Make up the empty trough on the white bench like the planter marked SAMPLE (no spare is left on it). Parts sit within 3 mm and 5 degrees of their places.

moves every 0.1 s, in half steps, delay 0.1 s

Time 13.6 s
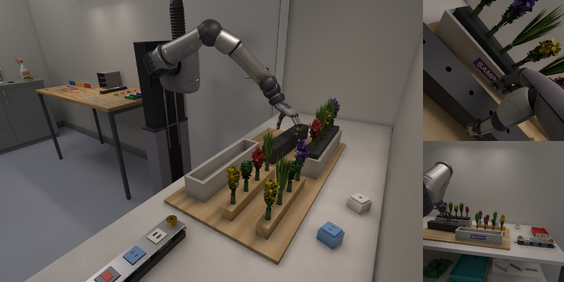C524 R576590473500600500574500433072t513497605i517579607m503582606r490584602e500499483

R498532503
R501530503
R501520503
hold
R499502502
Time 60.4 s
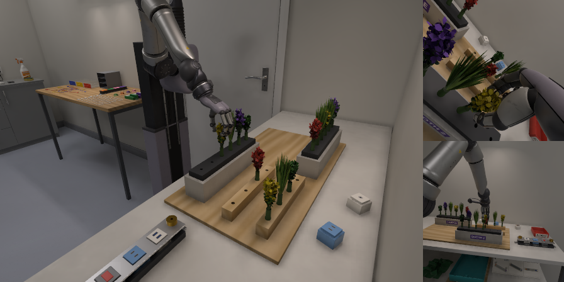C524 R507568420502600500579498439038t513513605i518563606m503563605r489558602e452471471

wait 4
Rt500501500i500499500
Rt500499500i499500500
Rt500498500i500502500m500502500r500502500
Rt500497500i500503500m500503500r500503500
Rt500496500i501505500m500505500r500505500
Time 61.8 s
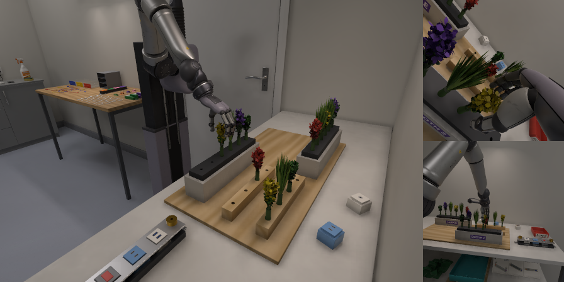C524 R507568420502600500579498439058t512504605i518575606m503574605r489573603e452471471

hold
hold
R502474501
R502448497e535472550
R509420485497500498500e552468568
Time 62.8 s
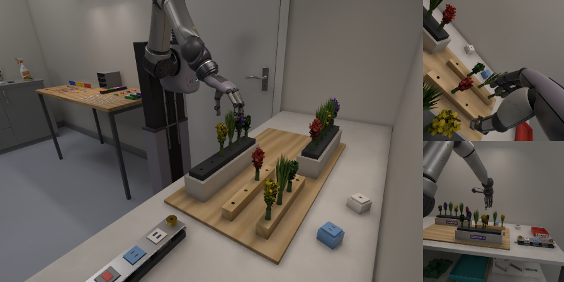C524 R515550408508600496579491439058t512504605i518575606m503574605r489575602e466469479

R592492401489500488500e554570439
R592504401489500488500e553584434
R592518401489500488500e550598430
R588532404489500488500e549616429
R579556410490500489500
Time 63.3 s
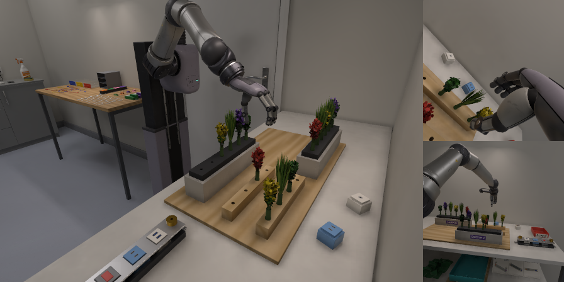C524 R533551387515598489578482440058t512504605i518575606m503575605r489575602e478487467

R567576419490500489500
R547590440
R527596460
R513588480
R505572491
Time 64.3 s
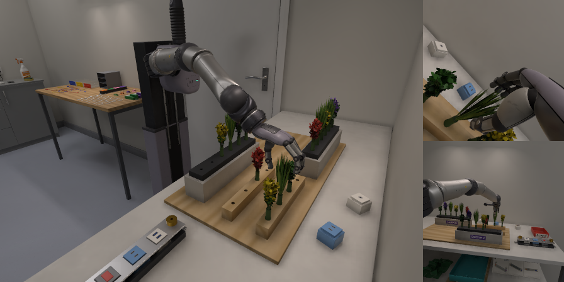C524 R543574374519597485577476441058t512504605i518575606m503575605r489575602e482516456

Rt500504500i500498500m500496500r500496500
Ri500497500m500495500r500495500
Rt500504500m500495500r500495500
Rt500504500i500497500m500495500r500495500
Rt500504500i500497500m500495500r500495500
Ri500496500m500495500r500495500
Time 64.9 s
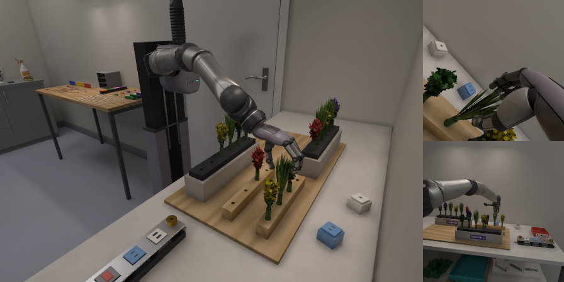C524 R543575374519597485577476441047t512509605i518571606m503567606r489568602e482516456

Rt500504500i500496500m500495500r500495500
Rt500504500i500496500m500494500r500495500
Rt500499500i500495500m500497500r500495500
Ri500495500m500500499r500495500
Ri500494500r500495500
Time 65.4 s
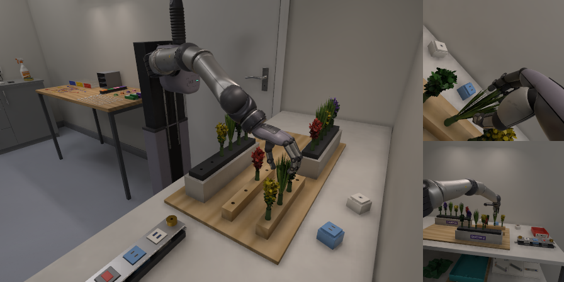C524 R543574374519597485577476441041t512510605i518564606m503563605r489559602e482516456

Ri500494500r500495500
Rt500502500i500498500m500499500r500498500
Rt500503499
R501496503i500500499
R501486503t501503500
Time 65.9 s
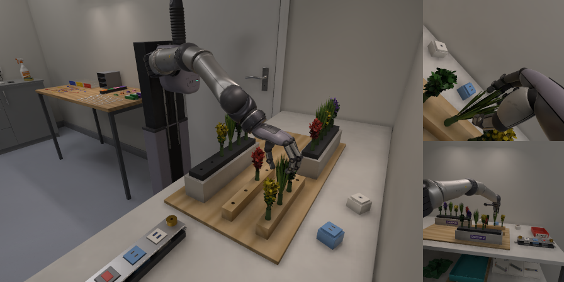C524 R543574374519597485577476441040t512510604i518562606m503563605r489557602e482516456

R500474504
R500456504
R497442505t500502500
R487420513
R474404524e482402522
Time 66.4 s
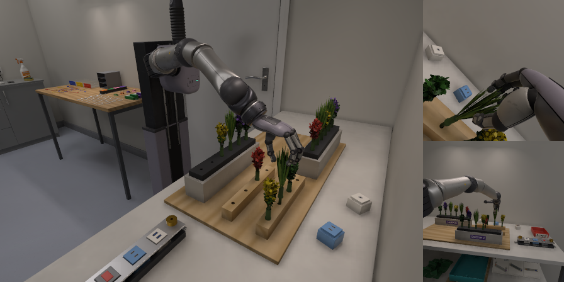C524 R543566375519597485577476441039t513511605i518562605m503563605r489557602e482510457

R450398542
R431400558
R413412573500500500500
R405424582
R397436587e402382559
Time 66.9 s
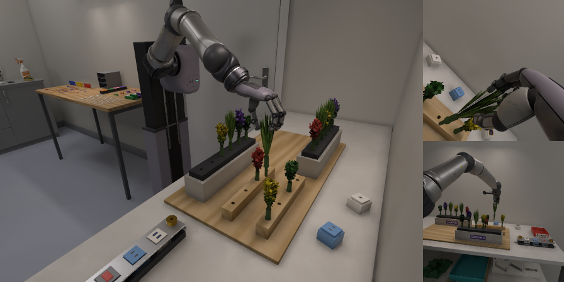C524 R530548385520597485577475441039t513511605i518562605m503563605r489557602e472483466

R395446590e394398561
R391458592502500501500e387414562
R391472592e383432559
R398498585
R410524576e392476527
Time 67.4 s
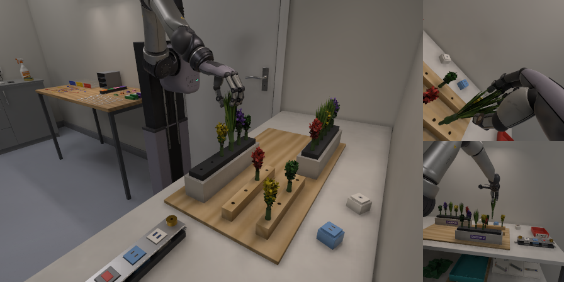C524 R509540402520597485577475441039t513511605i518562605m503563605r489557602e449467477

R430544560e420492512
R456556541e444508491
R476550523e466512483
R491534511e483510485
Re495506492
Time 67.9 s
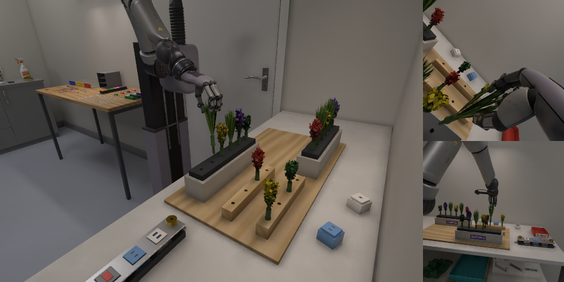C524 R499549410520597485577475441039t513511605i518562605m503563605r489557602e436467476

hold
hold
hold
hold
R502504501501500503500
R503510499501500506500
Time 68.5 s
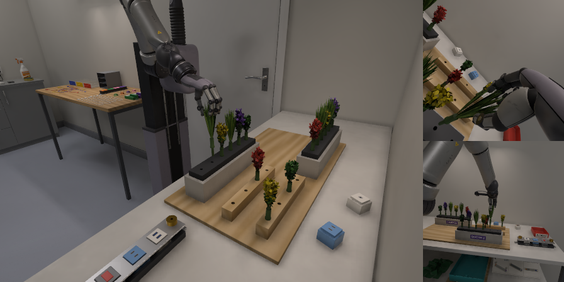C524 R499550410519597485577476441039t513511605i518562605m503563605r489557602e437467476

R503514499500500507500e527498498
R503516499e524500496
R502516501e516504493
R502518501e509506489
R502522501e507508485
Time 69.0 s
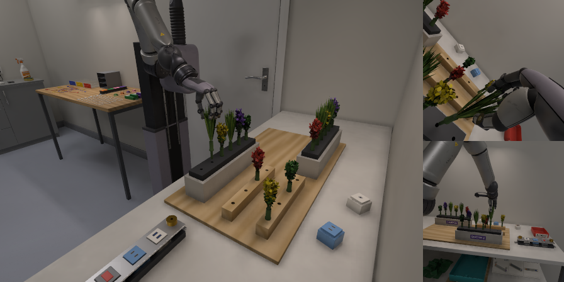C524 R499553410516598486578478441039t513511605i518562605m503563605r489557602e441468475

R502526501
R501522503
hold
R501504503
hold
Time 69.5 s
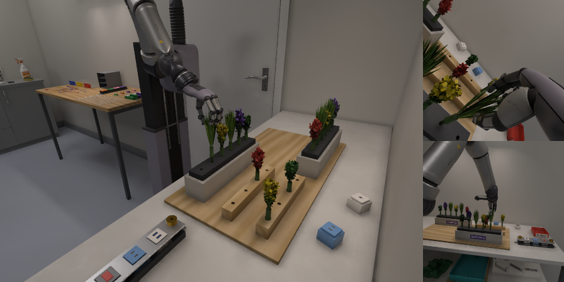C524 R499557410516598486578479441039t513511605i518562605m503563605r489557602e442469473

hold
R502520504
R502536504
R502536504t500502500i500498500m500499500r500499500
hold
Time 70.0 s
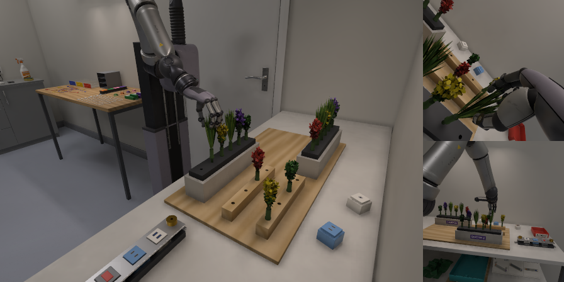C524 R499560410516598486578479441039t513511605i518562605m503563605r489557602e445470472

hold
hold
hold
hold
hold
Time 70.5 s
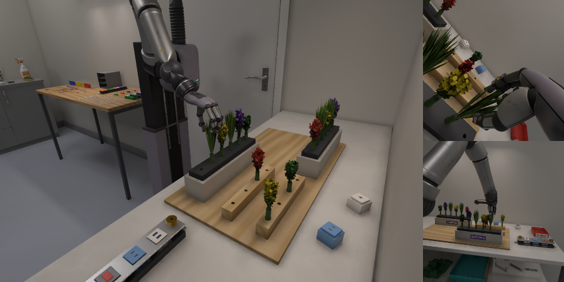C524 R499562410516598486578479441040t513510605i518562605m503562605r489556602e446470471

Rt500501500i500499500
Rt500499500i500501500m500501500r500501500
Rt500497500i500502500m500503500r500503500
Rt500496500i500504500m500504500r500504500
Rt500495500i500505500m500505500r500505500
Rt500493500i500511500m500510500r500516500
Rt500496500r500515500
Rt500498500
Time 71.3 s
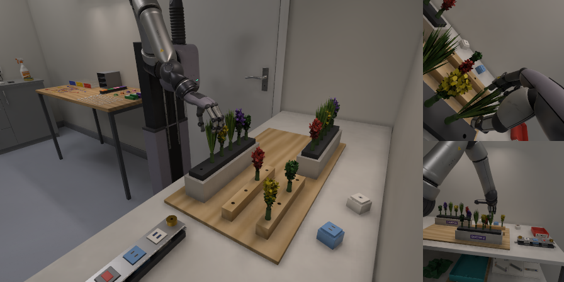C524 R499562410516598486578479441056t512504605i518572605m503572605r489570603e446470471

Rr500505500
Rr500502500
hold
hold
Rt500501500
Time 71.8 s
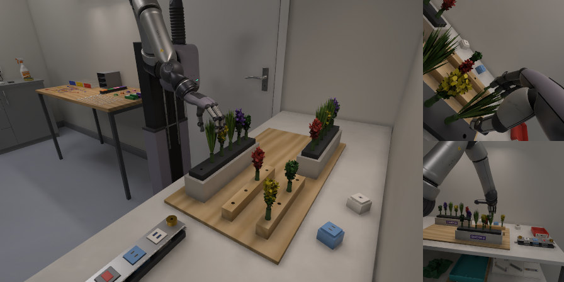C524 R499562410516598486578479441059t512503605i518574605m503574605r489575602e446470471

hold
hold
hold
hold
hold
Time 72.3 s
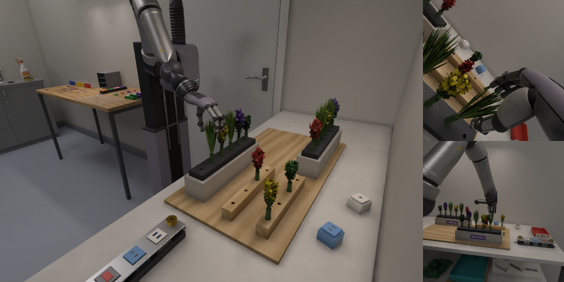C524 R499562410516598486578479441058t512504605i518574605m503574605r489575602e446470471

hold
hold
hold
R501478503e496492514
R505458508e495482527
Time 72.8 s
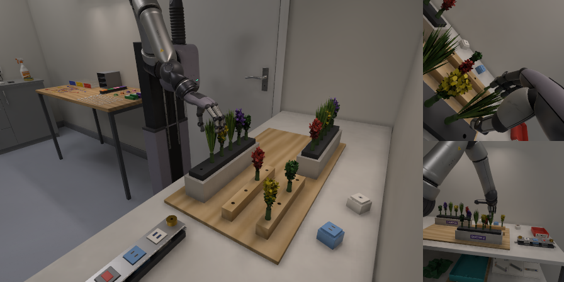C524 R500562410516598486578479441058t512504605i518574605m503574605r489575602e446470472

R519440519502502504500e517470548
R541436528506502509500e555468563
R576454521510502514500
R607484510514500516500
R620524489516500517500
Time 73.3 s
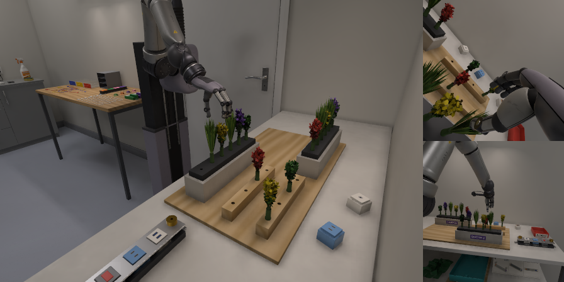C524 R511552413509599491579487440058t512504605i518575605m503574605r489575602e460466482

R620556473516500517500
R606580462515500514500
R592596458511500512500
R574606461507500507500e569604446
R558608468e546598444
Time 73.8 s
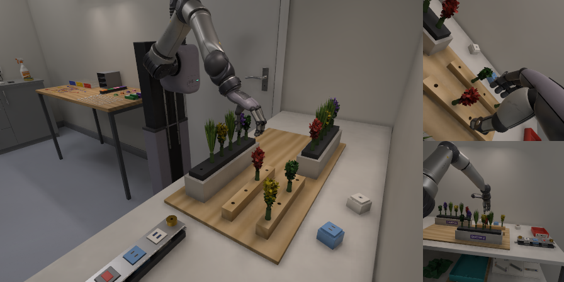C524 R529567406500600499580499439058t512504605i518575605m503574605r489575602e486484477

R535598477502502501500e522576450
R517578487
R505548496
R502524501
hold
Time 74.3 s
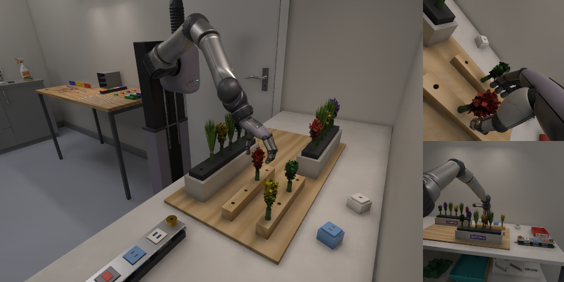C524 R534582403500600500579501439058t512504605i518575605m503574605r489575602e489495470

hold
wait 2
Rt500505500i500495500m500495500r500495500
hold
Ri500495500m500495500
Rt500504500i500495500m500495500r500495500
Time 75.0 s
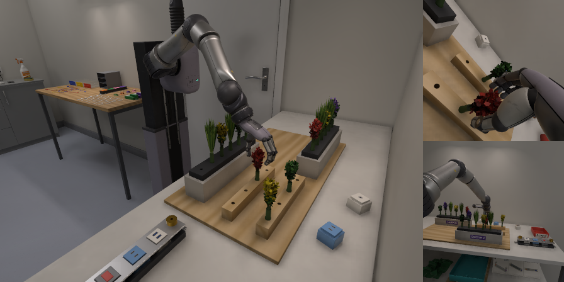C524 R534582403500600500579500439050t512508605i518570605m503570605r489571602e489495470

Rt500504500i500495500m500495500r500495500
Rt500504500i500495500m500495500r500495500
Rt500504500i500495500m500495500r500495500
Rt500504500i500495500m500495500r500495500
Rt500499500i499500500m500495500r500495500
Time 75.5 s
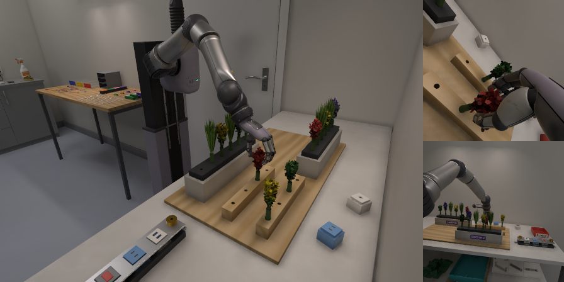C524 R534582403500600500579500439039t512512605i518564605m503563605r489564602e489495470

Rt500501500i500499500m500500499r500494500
R500492504t500502500m500501500
R500480504t500504500i500498500m500501500
R499464502
R499450502m500499500
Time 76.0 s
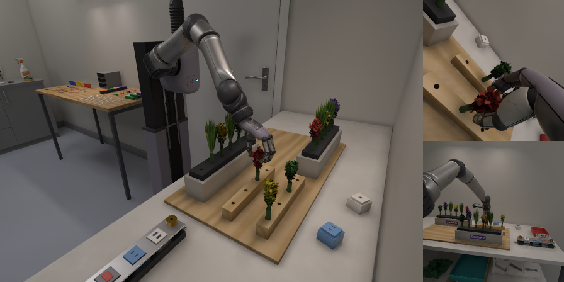C524 R534581403500600500579500439039t512512605i518563606m503563605r489558602e489494471

R492432502t500502500
R481412500
R458398495
R435392491
R411398487e447436514
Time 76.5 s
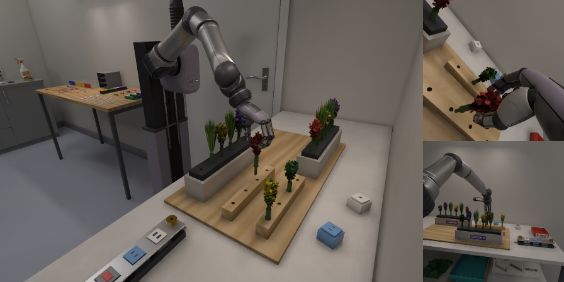C524 R530566402500600500579500439038t512512605i518563606m503563605r489557602e487486476

R395408484
R380424485
R371440488
R370468497
R373502504
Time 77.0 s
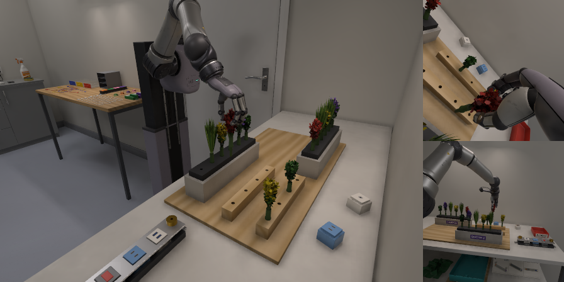C524 R508550399500600500579500439038t512512605i518563606m503562605r489557602e473474477

R395532510
R430550511e445494475
R464548508e461502476
R487530506500500500500e478504482
Re492502490
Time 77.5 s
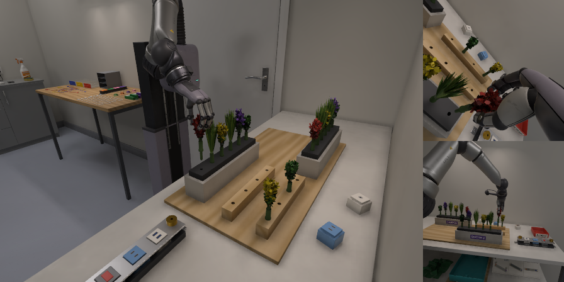C524 R491556400500600500579500439038t512512605i518563606m503562605r489557602e463472474

hold
hold
R499500502
hold
R500504500
R501512498503500499500
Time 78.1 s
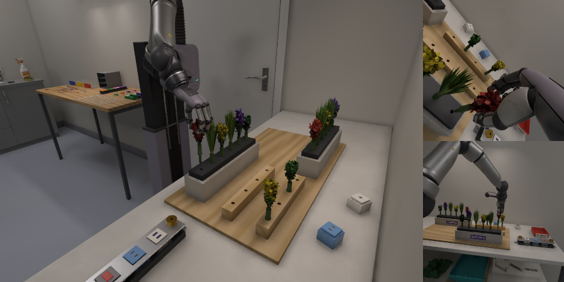C524 R491558400500600500579500439038t512513605i518563606m503562605r489557602e463472473

R501520498
R501526498
R500528500501500498500
R502530501
R501526503
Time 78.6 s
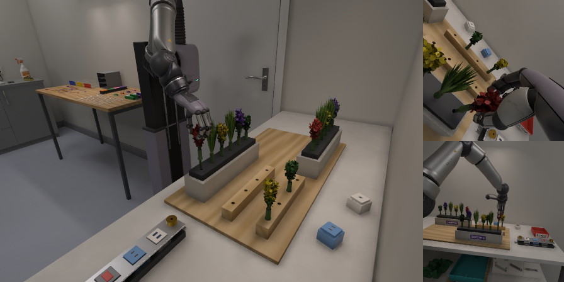C524 R491562399501600502579500439038t512513605i518563606m503562605r489557602e462475470

hold
hold
hold
hold
R502518504
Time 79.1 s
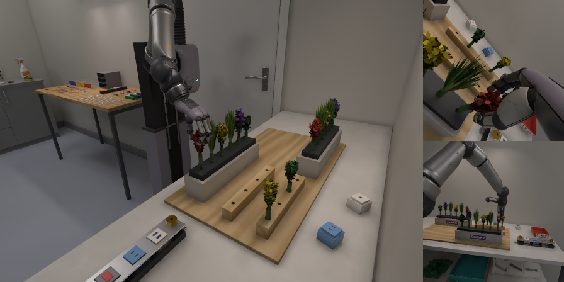C524 R491565399501600502579500439038t512513605i518563606m503562605r489557602e462476468

R502536504
R501536506
hold
hold
Rt500503500i500498500m500498500r500498500
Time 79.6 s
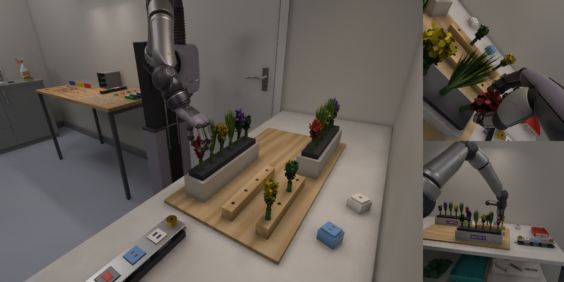C524 R491570399501600502579500439038t512513605i518563606m503562605r489557602e461477466

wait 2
Rt500502500m500499500
Rt500501500i500499500m500500499r500501500
Rt500499500i500501500m500501500r500502500
Rt500498500i500503500m500503500r500503500
Rt500496500i500504500m500504500r500504500
Rt500495500i500505500m500505500r500505500
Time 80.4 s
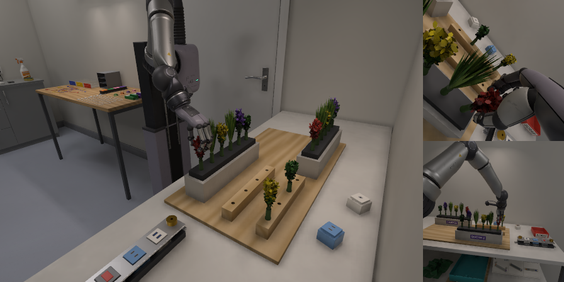C524 R491570400501600502579500439040t512512605i518564606m503563605r489558602e461478466

Rt500491500i500511500m500511500r500517500
Rt500494500i500509500r500515500
hold
hold
hold
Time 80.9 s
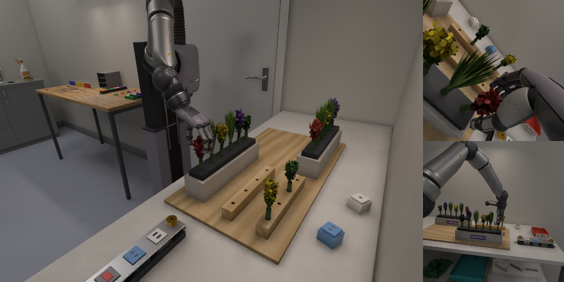C524 R491570399501600502579500439059t512504605i518575606m503575605r489575603e461478466

hold
R497474501t500490500i500510500m500510500r500510500
R491450499t500489499i500508500m500511500
R468426492i500508499r500509499e495474527
R438420485e479474522
R409428476e462480512
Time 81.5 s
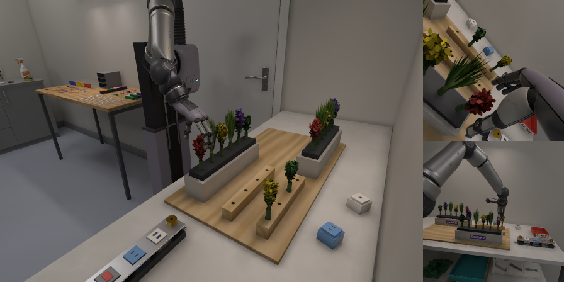C524 R489563399501600501579500439079t512494604i518584606m503585605r489585602e461474470

R389444471r500501500e452490498
R378462469e445500487
R375476467e441506478
R382484470e445512475
R398490475e451514477
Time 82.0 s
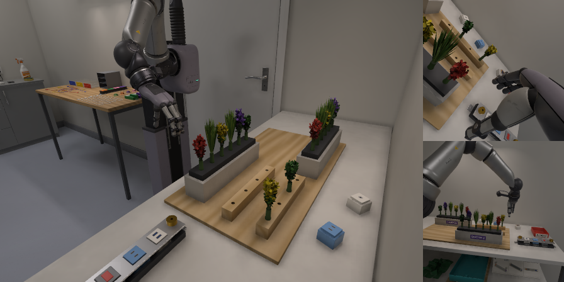C524 R466553392501600502579500439080t512493604i518585605m503586605r489586602e450474468

R431494486
R464496494
hold
R497498501
hold
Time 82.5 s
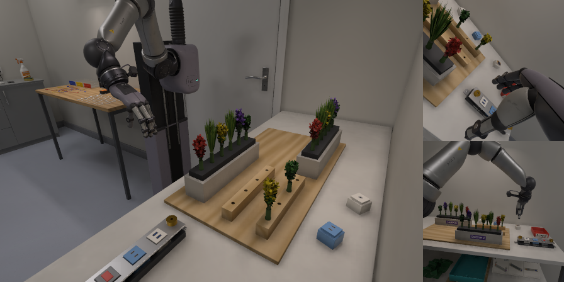C524 R455553390501600502579500439080t512493604i518585605m503586605r489586602e446475466

hold
hold
hold
hold
hold
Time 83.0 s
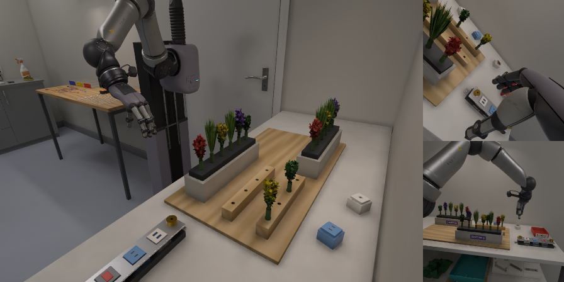C524 R455553389501600502579500439080t512493604i518585605m503586605r489586602e446475466

hold
hold
hold
hold
hold
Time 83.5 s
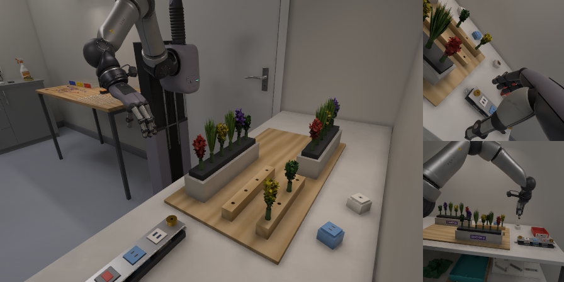C524 R455553389501600502579500439080t512493604i518585605m503586605r489586602e446475466

done
